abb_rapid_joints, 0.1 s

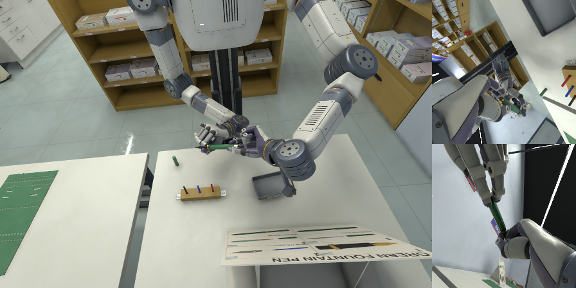R joints -2 -1 -49 79 -115 -100 98, 429 -109 202, 67 -71 -23, 15 -17 97, 0, tips 35 64 104, 21 42 63, 6 40 64, -10 38 59, -22 37 55. L joints 57 23 -71 68 121 -100 159, 451 6 243, -30 -91 -29, 84 -40 37, 6, tips 15 -36 124, 23 -57 125, 5 -57 125, -10 -42 56, -22 -41 51. Torso joints 908. Base. Camera 863 4 755, -64 -7 -76, 2 99 -11
T_ROB_R: MoveAbsJ [-2.0,-1.4,-49.2,78.7,-115.1,-100.4,98.3], vmax, fine, tool0;
T_ROB_R: g_MoveTo 0.0;
T_ROB_R: Set_thumb [35.4,63.5,104.5];
T_ROB_R: Set_index [20.8,42.1,63.4];
T_ROB_R: Set_middle [5.6,39.8,63.8];
T_ROB_R: Set_ring [-10.1,37.8,58.6];
T_ROB_R: Set_little [-22.0,37.2,54.7];
T_ROB_L: MoveAbsJ [56.8,22.6,-70.5,68.0,120.9,-100.2,159.2], vmax, fine, tool0;
T_ROB_L: g_MoveTo 6.3;
T_ROB_L: Set_thumb [14.5,-35.9,123.9];
T_ROB_L: Set_index [23.3,-57.3,125.2];
T_ROB_L: Set_middle [5.5,-57.0,125.0];
T_ROB_L: Set_ring [-9.9,-42.1,56.2];
T_ROB_L: Set_little [-21.8,-41.5,51.0];
Set_torso [907.8];
Set_base [0.0,0.0,0.0];

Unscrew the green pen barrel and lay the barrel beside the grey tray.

T_ROB_R: MoveAbsJ [-2.1,-1.4,-49.3,78.9,-115.2,-100.4,98.1], vmax, fine, tool0;
T_ROB_R: Set_thumb [29.7,80.4,82.7];
T_ROB_R: Set_index [19.4,41.9,63.0];
T_ROB_R: Set_middle [5.6,39.8,63.7];
T_ROB_R: Set_ring [-10.2,37.9,58.6];
T_ROB_R: Set_little [-21.5,37.2,54.8];
T_ROB_L: MoveAbsJ [58.5,19.6,-75.2,58.9,131.2,-104.7,165.3], vmax, fine, tool0;
T_ROB_L: g_MoveTo 0.0;
T_ROB_L: Set_thumb [16.3,-50.9,118.9];
T_ROB_L: Set_index [21.8,-49.4,122.4];
T_ROB_L: Set_middle [5.4,-49.4,121.5];
T_ROB_L: Set_ring [-10.2,-41.6,56.3];
T_ROB_L: Set_little [-21.4,-41.5,50.9];
Set_torso [906.8];
